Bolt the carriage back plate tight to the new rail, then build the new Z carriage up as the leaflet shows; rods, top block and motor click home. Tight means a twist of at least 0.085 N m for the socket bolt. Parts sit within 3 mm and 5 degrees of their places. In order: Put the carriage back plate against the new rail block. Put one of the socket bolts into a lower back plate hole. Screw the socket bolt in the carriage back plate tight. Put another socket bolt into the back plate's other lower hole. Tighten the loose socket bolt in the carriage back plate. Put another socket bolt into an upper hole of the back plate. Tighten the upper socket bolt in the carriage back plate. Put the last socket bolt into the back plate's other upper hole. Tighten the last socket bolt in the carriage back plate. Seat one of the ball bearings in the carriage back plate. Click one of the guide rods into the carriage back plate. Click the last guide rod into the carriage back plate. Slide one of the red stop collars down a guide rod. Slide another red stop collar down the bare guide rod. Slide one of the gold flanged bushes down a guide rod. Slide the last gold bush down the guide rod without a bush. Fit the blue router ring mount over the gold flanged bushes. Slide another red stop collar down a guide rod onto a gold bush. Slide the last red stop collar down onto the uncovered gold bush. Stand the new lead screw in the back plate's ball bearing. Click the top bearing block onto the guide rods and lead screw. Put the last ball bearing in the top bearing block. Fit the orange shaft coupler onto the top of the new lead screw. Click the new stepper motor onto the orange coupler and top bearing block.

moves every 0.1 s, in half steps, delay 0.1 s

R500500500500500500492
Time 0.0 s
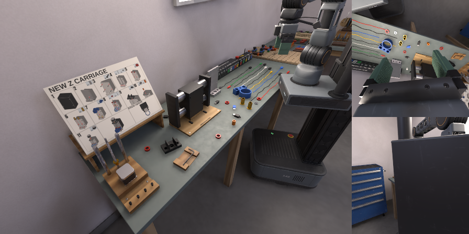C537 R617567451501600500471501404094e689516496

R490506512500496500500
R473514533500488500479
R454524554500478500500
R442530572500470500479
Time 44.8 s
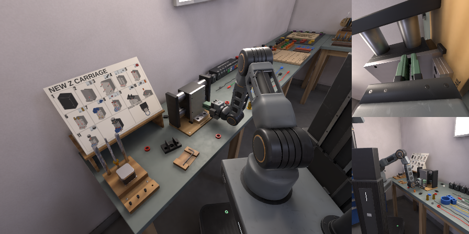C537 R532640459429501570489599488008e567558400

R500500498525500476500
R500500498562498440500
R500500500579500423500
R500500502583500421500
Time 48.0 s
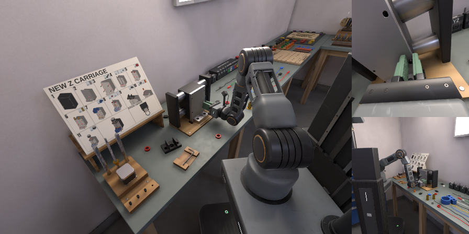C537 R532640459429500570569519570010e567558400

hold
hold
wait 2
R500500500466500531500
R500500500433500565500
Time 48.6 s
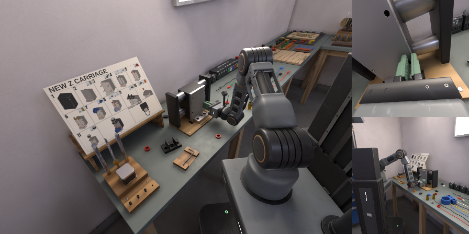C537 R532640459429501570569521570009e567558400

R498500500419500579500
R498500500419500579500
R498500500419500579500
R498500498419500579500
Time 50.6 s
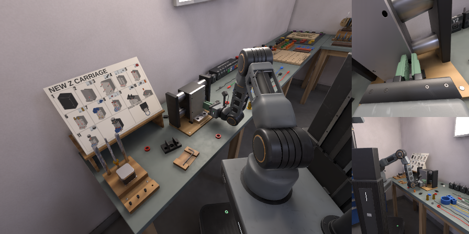C537 R532640459429500571569523569009e567558401

R498500500421498577500
R500500500419500579500
R500500500417500577500
R500500500417500579500
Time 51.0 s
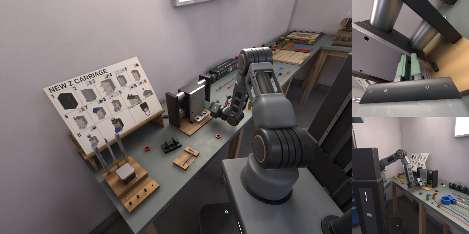C537 R532640459429500570543579543008e567558401

R500500500417500579500
R500500500422500575510
R500500500447500551506
R500500500481500519500
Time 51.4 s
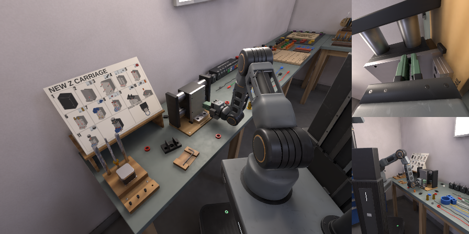C537 R532640459429500570484597483009e567558400

R500500500525500476500
R500500500562500440500
R500500500579500423500
R500500500581500421500
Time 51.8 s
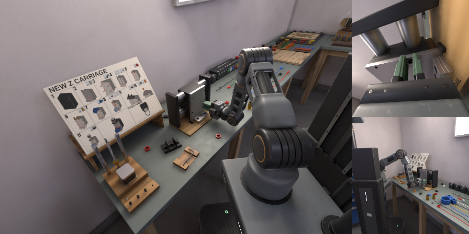C537 R532640459429500570500600500014e567558400

R500500500581500421500
R500498500583500421500
R500498500583500421500
R500500500578500425486
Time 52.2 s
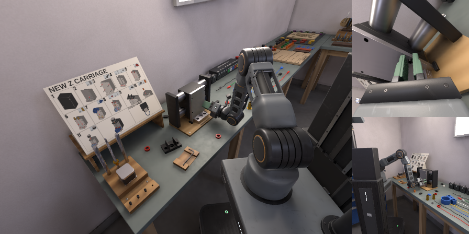C537 R532640459429501570552567552014e567558400

R500500500553500449500
R500500500527500476500
hold
R500500500502500498500
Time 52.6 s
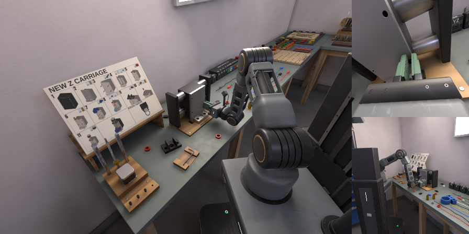C537 R532640459429500570569519570009e567558400

hold
hold
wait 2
R500500500466500531500
R500500500433500565500
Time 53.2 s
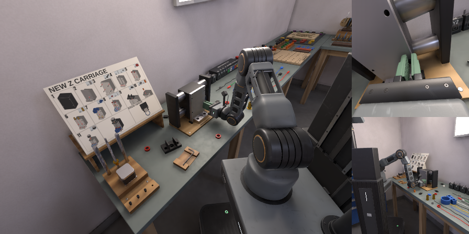C537 R532640459429501570567529568009e567558400

R500500500419500579500
R500500500419500579500
R500500500419500579500
R500500500417500579500
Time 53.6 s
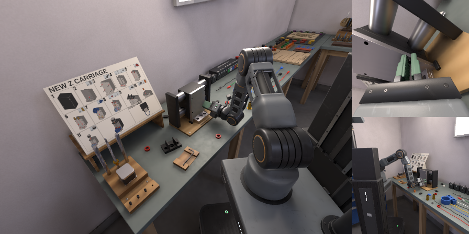C537 R532640459429500570531590531009e567558400

R500500500417500579500
R500500500422500575510
R500500500447500551506
R500500500481500519500
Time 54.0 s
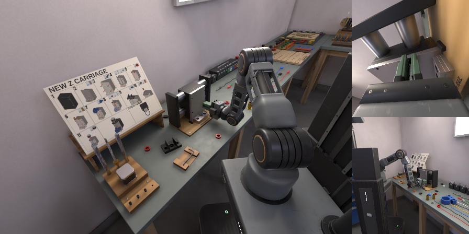C537 R532640459429500570484597483009e567558400

R500500500525500476500
R500500500560500440500
R500500500577500423500
R500500498583500421500
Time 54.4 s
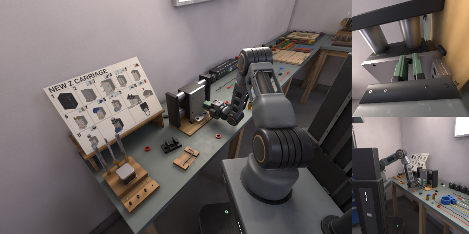C537 R532640459429501570507600506015e567558400

R500500498583500421500
R500500500583500421500
R500500500581500421500
R500500500578500425485
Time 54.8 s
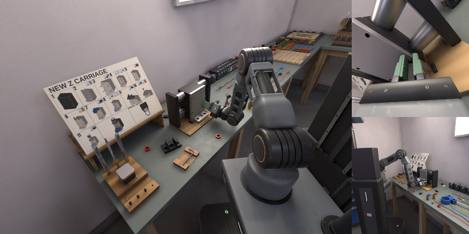C537 R532640459429500570557559557015e567558400

R500498500553500449500
hold
R500500500475500522500
R500500500438500560500
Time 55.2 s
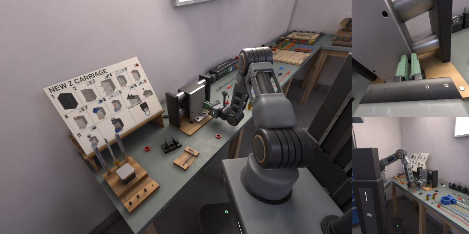C537 R532640459429501570567530568008e567558400

R500500500421500577500
R500500500419500579500
R500500500419500579500
R500500500417500579500
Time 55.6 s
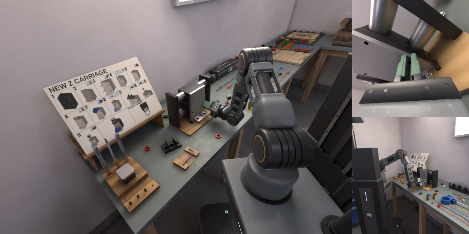C537 R532640459429500570537585537008e567558400

R500500500417500579500
R500500500422500575510
R500500500447500551506
hold
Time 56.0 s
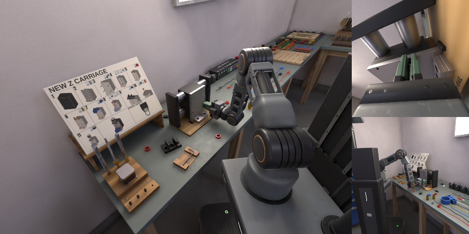C537 R532640459429500570481596481008e567558400

R500500500525500476500
R500500500562500440500
R500500500579500423500
R500500500581500421500
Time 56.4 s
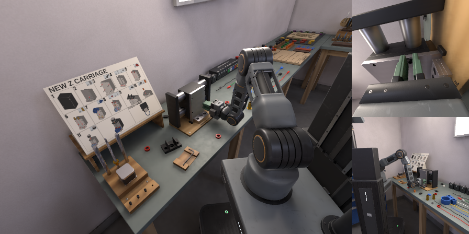C537 R532640459429500570507599507014e567558400

R500500500581500421500
R500500498583500421500
R500500498583500421500
R500500500578500425486
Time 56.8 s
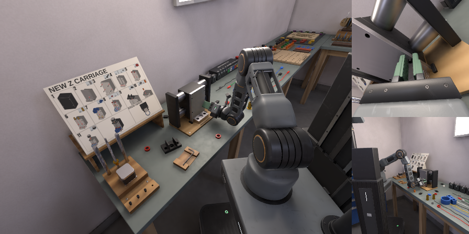C537 R532640459429500570557559557014e567558400

R498500500553500447500
R500500500524500474500
R500498500509500493500
hold
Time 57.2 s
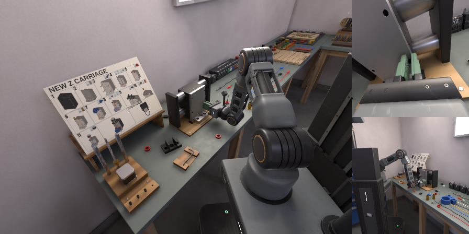C537 R532640459429501570569518570009e567558400

hold
hold
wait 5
R498496500466500531500
R498496500433500565500
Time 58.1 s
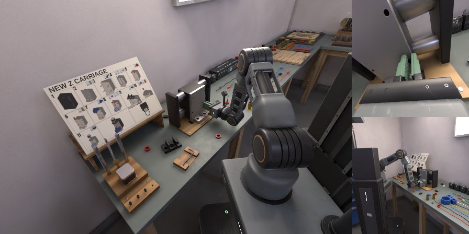C537 R532640459429501570569521569009e567558400

R498496500421500579500
R500496500421500579500
R500496500419500579500
R500496500419500581500
